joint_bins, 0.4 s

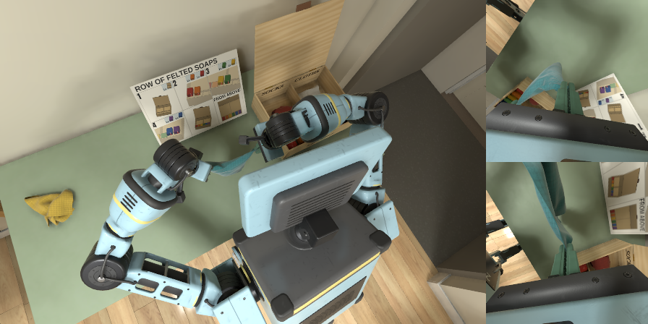R joints 152 23 -83 106 114 -95 4, 415 -39 1100, 16 6 -98, 98 -12 15, 2. L joints 147 44 -74 106 -60 102 19, 433 168 1134, 7 -23 -97, 79 61 -9, 2. Torso joints 342. Base. Camera 225 214 1868, 22 -23 -95, -48 -87 10

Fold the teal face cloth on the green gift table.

129 119 132 107 143 107 99 8 128 134 124 143 135 126 126 8 127 128 128 128
